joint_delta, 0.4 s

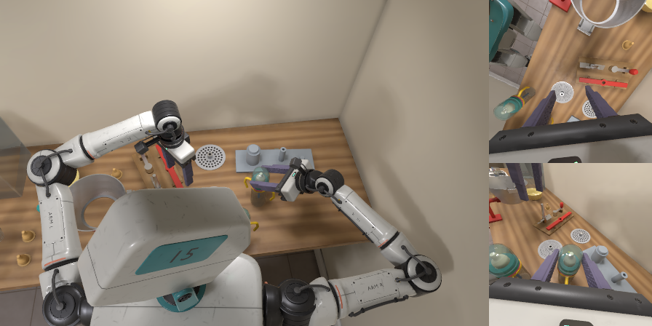R joints 69 79 -66 122 -74 45 -22, 470 -185 168, 43 67 -61, 84 -54 0, 58. L joints 107 20 -83 89 -74 103 -154, 447 62 221, 0 0 -100, 71 71 0, 75. Torso joints 355. Base. Camera -110 -105 1139, 54 -3 -84, 0 -100 3

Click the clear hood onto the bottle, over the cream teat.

R494499496497498496497518 L499500500499500500499500 B500500500
